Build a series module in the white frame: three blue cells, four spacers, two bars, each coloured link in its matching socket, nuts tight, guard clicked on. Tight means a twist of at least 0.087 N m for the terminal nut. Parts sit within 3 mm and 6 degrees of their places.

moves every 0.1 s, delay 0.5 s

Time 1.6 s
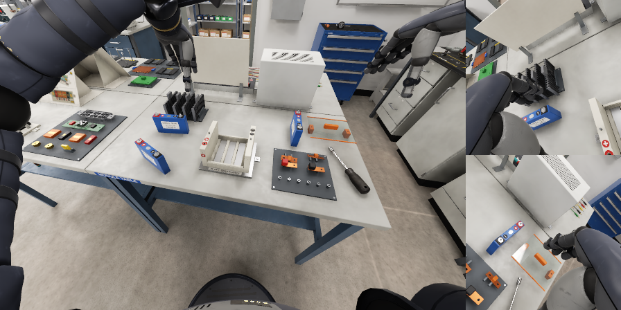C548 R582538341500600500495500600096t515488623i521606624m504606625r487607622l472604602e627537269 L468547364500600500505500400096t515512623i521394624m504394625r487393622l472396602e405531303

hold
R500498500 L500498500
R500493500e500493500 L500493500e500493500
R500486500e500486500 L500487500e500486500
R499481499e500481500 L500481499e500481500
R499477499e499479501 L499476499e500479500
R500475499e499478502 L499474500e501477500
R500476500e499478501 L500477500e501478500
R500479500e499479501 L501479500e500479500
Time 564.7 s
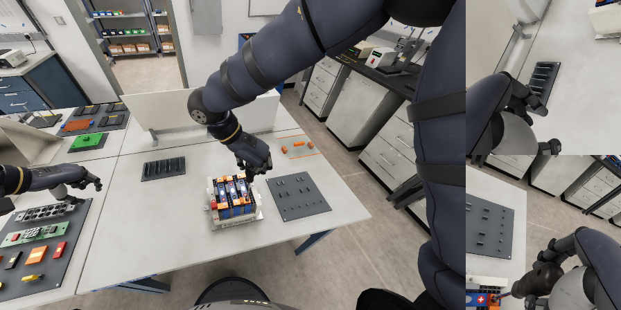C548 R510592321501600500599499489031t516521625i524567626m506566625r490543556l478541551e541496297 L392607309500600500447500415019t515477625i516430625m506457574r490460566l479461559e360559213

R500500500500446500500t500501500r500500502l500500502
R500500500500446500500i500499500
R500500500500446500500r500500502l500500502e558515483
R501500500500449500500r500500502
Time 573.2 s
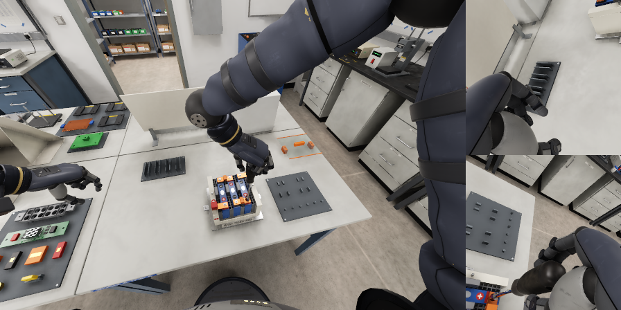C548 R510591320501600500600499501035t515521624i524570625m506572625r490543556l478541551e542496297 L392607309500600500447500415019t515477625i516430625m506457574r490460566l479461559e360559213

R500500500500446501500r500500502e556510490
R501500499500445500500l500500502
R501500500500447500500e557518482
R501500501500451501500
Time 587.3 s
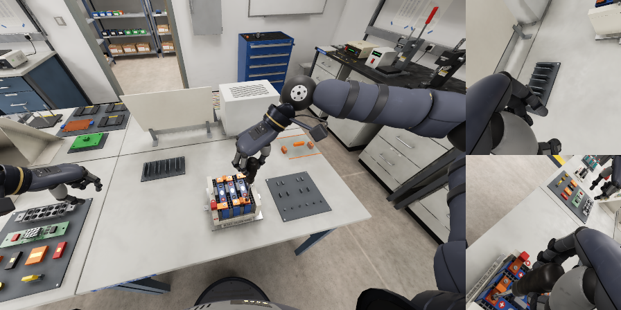C548 R510592321501600500404501472024t515526624i524565625m506566625r490540559l479539554e604540300 L392607309500600500447500415019t515477625i516430625m506457574r490460566l479461559e359559213

R500499500499534500500r500502499l500501499
R499500501500535500500
R499500500500540500500e474485515
R500500500500546500500
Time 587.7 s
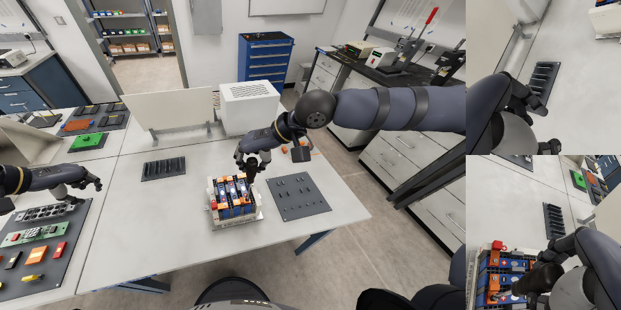C548 R510591321501600500405500532024t515526624i524565625m506566625r490541557l479540552e609530294 L392607309500600500447500415019t515477625i516430625m506457574r490460566l479461559e360559213

R500500500500550500500e452480522
R499500500500553499500
R499500500500555499500e440485520
R499500500499556499500
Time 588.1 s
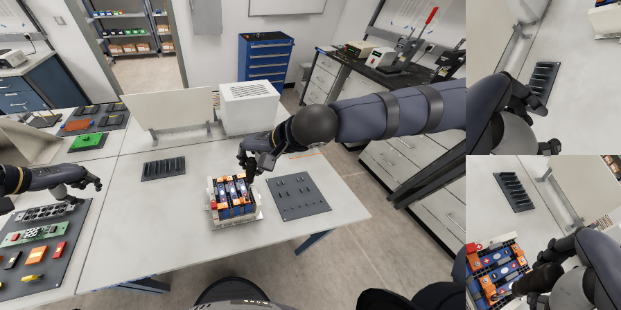C548 R510591321500600500434500575024t515526624i524565625m506566625r490543556l478541551e604523295 L392607309500600500447500415019t515477625i516430625m506457574r490460566l479461559e360559213

R500500499499556499500e450497513
R501500499499556499500e453490505
R501500499499556499500e460490501
R500500499499556500500e468493499
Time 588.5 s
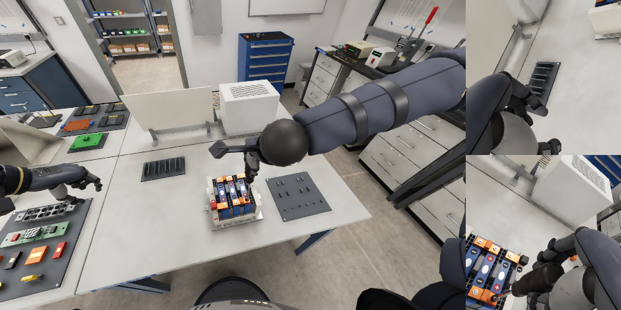C548 R510591321499600500502500600024t515526624i524565625m506566625r490543556l478542551e585515304 L392607309500600500447500415019t515477625i516430625m506457574r490460566l479461559e360559213

R499500498499550499500e462472483
R500500499499542499500e451454466
R500499499500538500500e450461463
R499499500500528501500e465479475
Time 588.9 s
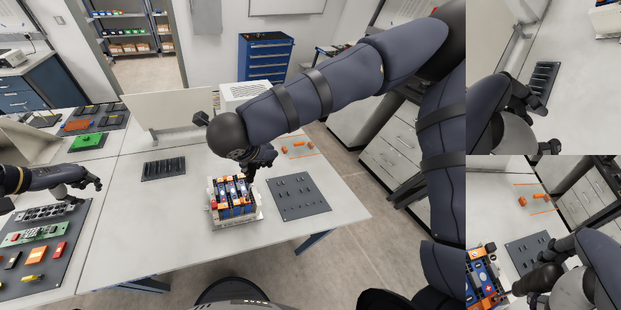C548 R510591321500600500576500565024t515526624i524565625m506566625r490543556l478542551e564511309 L392607309500600500447500415019t515477625i516430625m506457574r490460566l479461559e360559213

R499499501500513501500
hold
hold
hold
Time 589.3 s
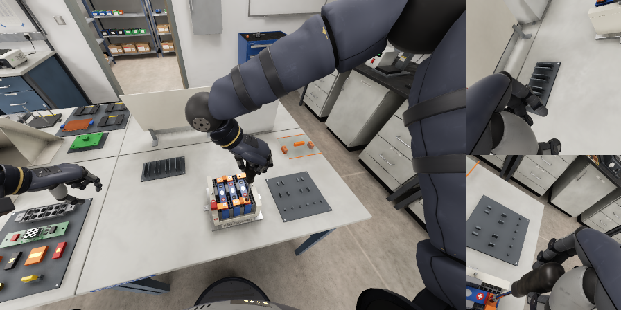C548 R510591321501600500600499496024t515526624i524565625m506566625r490543556l478542551e546500301 L392607309500600500447500415019t515477625i516430625m506457574r490460566l479461559e360559213

hold
hold
R500499499
hold
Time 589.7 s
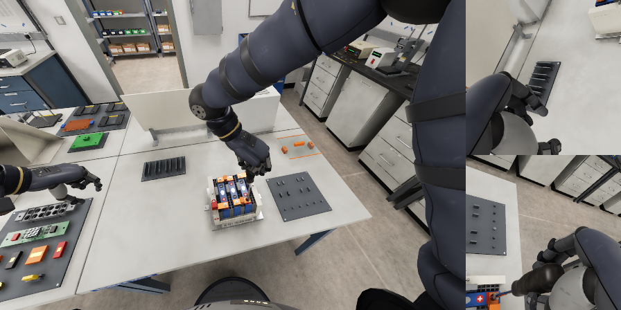C548 R510591321500600500595500470024t515526624i524565625m506565625r490543556l478542551e537494295 L392607309500600500447500415019t515477625i516430625m506457574r490460566l479461559e360559213

hold
hold
hold
R500500499500499500500t501514496i498493498m500494497
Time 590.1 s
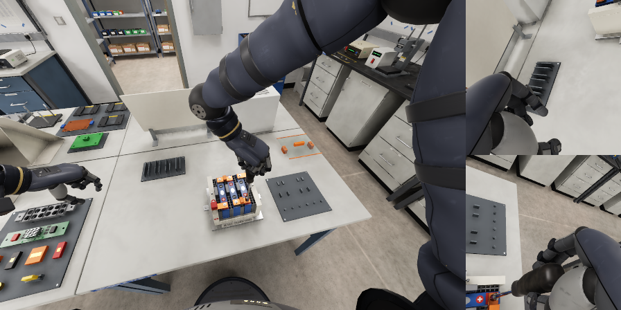C548 R510591321500600500595500470024t515526624i524565625m506565625r490543556l478542551e537495295 L392607309500600500447500415019t515477625i516430625m506457574r490460566l479461559e360559213

R500500499500498500500t500505499i499498499m500498499
R501499500500497500500t500499500i500501500m500501500
R501499500500493500500t500498500i501502500m500502500e506502503
R501500499500475500500t500497500i501503500m500503500e520506510
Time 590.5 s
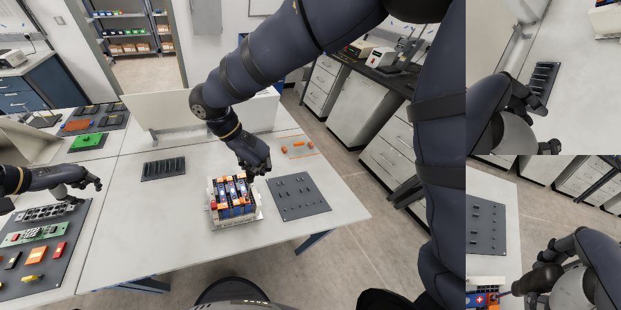C548 R510591321500600500596500470024t515526624i524565625m506565625r490543556l478542551e537494295 L392607309500600500447500415019t515477625i516430625m506457574r490460566l479461559e360559213

R501500500500456500500t500496500i500504500m500504500e525504509
R501500500500448500500t500493500i500508500m500508500r500498504l500499504e531506510
R500500499500446500500t500495500i499507500r500499504l500499503e540514514
R500500500501445501500r500498507l501498505e546517513
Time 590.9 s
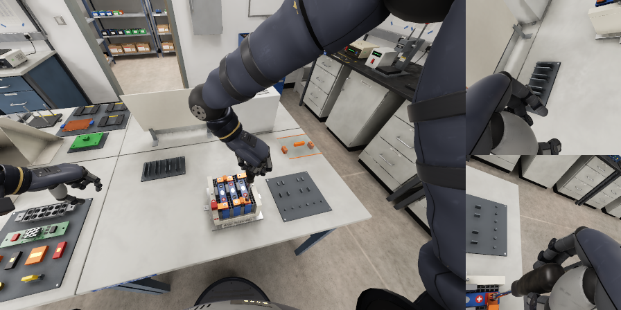C548 R510591321500600500596500473026t515525624i524566625m506567625r490543556l478542551e537494295 L392607309500600500447500415019t515477625i516430625m506457574r490460566l479461559e360559213

R500500501501446501500i500502500r500499504l500500503
R500500501501446500500i500501500r500500503l500500503
R500500500500446500500r500500502l500500502
R500500499500446500500r500500502e558511488
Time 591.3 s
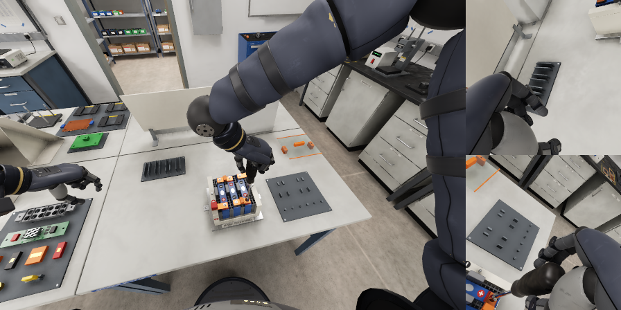C548 R510591321500600499596500529036t515520624i524571625m506572625r490542557l478541552e548497299 L392607309500600500447500415019t515477625i516430625m506457574r490460566l479461559e360559213

R501500499500446501500r500500502l501500501
R501500500500449501500r500500502l501500501e555518482
R502500501500452501500
R501500501500458500500r500499501l500499501e532511484
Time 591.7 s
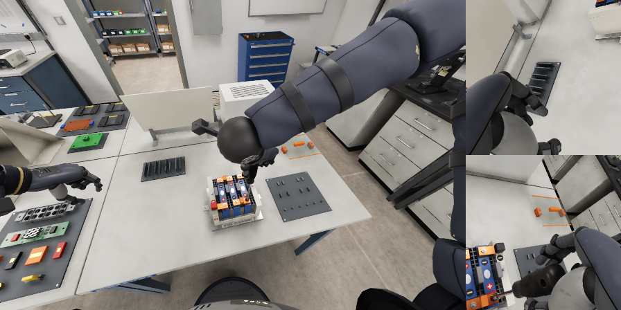C548 R510591321500600500543500590043t515517624i524576625m506576625r490541563l478540557e568501301 L392607309500600500447500415019t515477625i516430625m506457574r490460566l479461559e360559213

R500500501500465501500
R499499501500470501500
R499499501500471500500e512513499
R500500502500470500500e515529506
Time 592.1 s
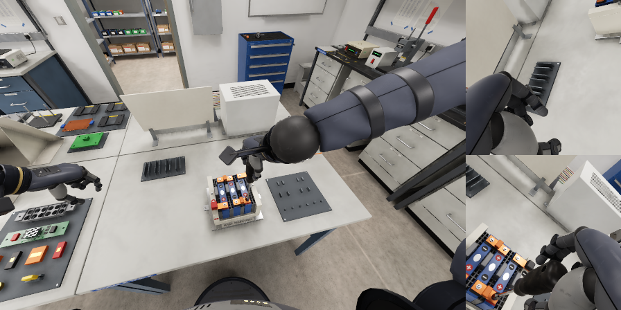C548 R510591320501600500464500593044t515517624i524576625m506576625r490541565l479540558e592507295 L392607309500600500447500415019t515477625i516430625m506457574r490460566l479461559e360559213

R501500502500470501500e516542510
R502501501500470501500e510545512
R501501500500465500500e504546515
R500500500500458499500e494545520
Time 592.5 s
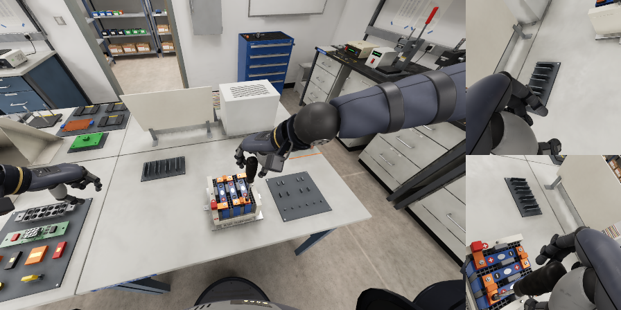C548 R510591320500600500419500559044t515517624i524576625m506576625r490540566l478539559e602512290 L392607309500600500447500415019t515477625i516430625m506457574r490460566l479461559e360559213

R499500500500452500500
R499501500500447500500
R499500500500445500500
R499500500500445500500e457505527
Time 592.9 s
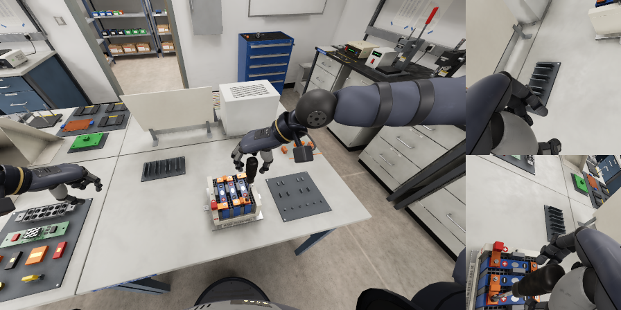C548 R510591321500600500402500518044t515517624i524576625m506576625r490540566l478539559e608527293 L392607309500600500447500415019t515477625i516430625m506457574r490460566l479461559e360559213

R499500500500452500500
R500500500500473499500
hold
R501500500501499499500
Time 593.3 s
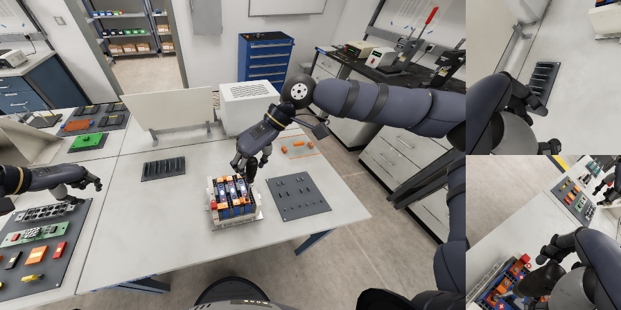C548 R510591321500600500413500450044t515517624i524576625m506576625r490540566l478539559e601542303 L392607309500600500447500415019t515477625i516430625m506457574r490460566l479461559e360559213

R501500500
Rt500505500i500495500m501495500
hold
Rt500505500m500495500
